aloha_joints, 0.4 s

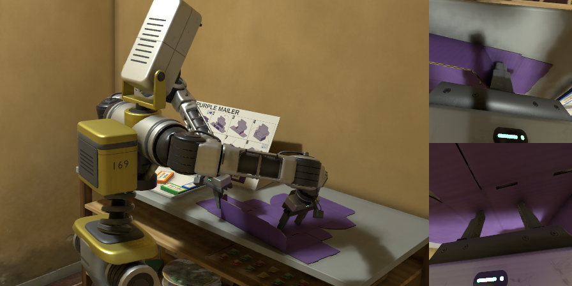R joints 81 33 -104 74 -68 56 -64, 513 -116 18, -3 42 -90, -100 -7 0, 69. L joints 102 25 -127 119 -112 59 -76, 384 96 33, 24 1 -97, -7 100 0, 0. Torso joints 426. Base. Camera -667 -1366 768, 55 79 -28, 83 -56 5
[1.780, 0.434, -2.222, 2.070, -1.953, 1.029, -1.319, 0.00, 1.416, 0.583, -1.812, 1.288, -1.189, 0.985, -1.110, 0.63, 0.426, 0.000, 0.000, 0.000]

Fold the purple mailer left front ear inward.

[1.744, 0.267, -2.137, 1.890, -1.842, 1.059, -1.358, 0.00, 1.398, 0.574, -1.820, 1.275, -1.196, 0.974, -1.123, 0.63, 0.425, 0.000, 0.000, 0.000]
